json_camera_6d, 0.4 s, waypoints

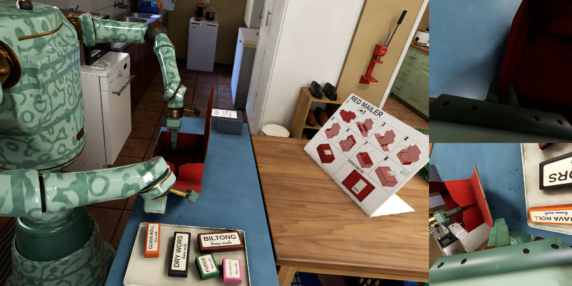R -145 142 795, -10 35 93, -6 93 -35, 0. L -157 7 1158, -6 92 39, 3 39 -92, 9. Base. Camera 628, 12 -86 -50
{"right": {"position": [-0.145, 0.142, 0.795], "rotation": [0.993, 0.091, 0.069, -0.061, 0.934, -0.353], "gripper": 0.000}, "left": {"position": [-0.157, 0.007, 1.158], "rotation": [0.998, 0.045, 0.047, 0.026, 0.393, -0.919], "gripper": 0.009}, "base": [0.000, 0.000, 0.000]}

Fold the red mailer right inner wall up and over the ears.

{"right": {"position": [-0.146, 0.143, 0.811], "rotation": [0.993, 0.091, 0.069, -0.061, 0.934, -0.351], "gripper": 0.001}, "left": {"position": [-0.158, 0.012, 1.158], "rotation": [0.998, 0.046, 0.043, 0.015, 0.485, -0.874], "gripper": 0.000}, "base": [0.000, 0.000, 0.000]}
